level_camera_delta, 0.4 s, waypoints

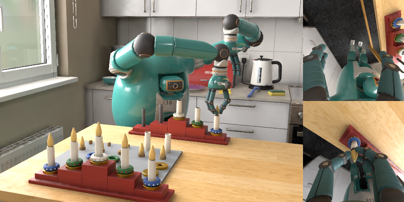R 273 337 1472, 0 100 1, -93 0 -37, 8, tips 0 -13 145, 12 12 146, -12 11 146. L 361 216 1705, 1 100 -1, -66 0 -75, 126, tips 0 75 145, 12 -74 147, -12 -74 147. Base. Camera 467, 0 20 98, 100 -1 0

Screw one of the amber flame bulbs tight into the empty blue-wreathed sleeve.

R500500498500601501492t500508497i500495498m500496498 L501500500 B500500500
